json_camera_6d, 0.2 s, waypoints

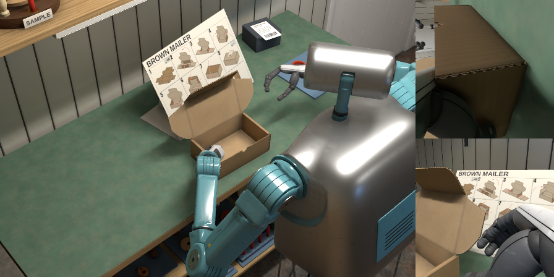R 223 -154 1999, -57 81 13, -78 -59 21, 36, tips 15 21 125, 21 72 125, 5 72 125. L -21 62 1936, -53 8 85, -71 51 -49, 4, tips 9 -36 123, 19 -54 124, 4 -56 124. Base. Camera 2197, -1 -72 -69
{"right": {"position": [0.223, -0.154, 1.999], "rotation": [-0.244, -0.015, -0.970, -0.784, -0.586, 0.206], "gripper": 0.036, "thumb": [0.015, 0.021, 0.125], "index": [0.021, 0.072, 0.125], "middle": [0.005, 0.072, 0.125]}, "left": {"position": [-0.021, 0.062, 1.936], "rotation": [0.473, 0.856, 0.210, -0.706, 0.511, -0.491], "gripper": 0.004, "thumb": [0.009, -0.036, 0.123], "index": [0.019, -0.054, 0.124], "middle": [0.004, -0.056, 0.124]}, "base": [0.000, 0.000, 0.000]}

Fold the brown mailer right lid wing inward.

{"right": {"position": [0.212, -0.164, 2.013], "rotation": [-0.302, -0.160, -0.940, -0.760, -0.554, 0.339], "gripper": 0.036, "thumb": [0.015, 0.021, 0.124], "index": [0.021, 0.072, 0.125], "middle": [0.004, 0.072, 0.125]}, "left": {"position": [-0.021, 0.073, 1.945], "rotation": [0.466, 0.860, 0.206, -0.709, 0.502, -0.495], "gripper": 0.000, "thumb": [0.018, -0.062, 0.112], "index": [0.020, -0.039, 0.117], "middle": [0.005, -0.048, 0.121]}, "base": [0.000, 0.000, 0.000]}
